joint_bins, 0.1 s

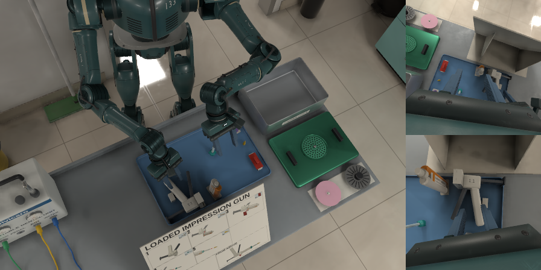R joints 58 5 -46 65 -140 78 6, 635 -3 93, 40 28 -87, 56 -83 -1, 35. L joints 86 26 -65 85 52 -104 -110, 606 170 277, 48 21 -85, 40 -92 0, 50. Torso joints 431. Base. Camera 1056 -73 1471, -38 13 -91, 18 98 7

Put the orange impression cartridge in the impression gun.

129 127 129 124 129 124 125 80 128 128 128 128 128 128 128 117 128 128 128 128
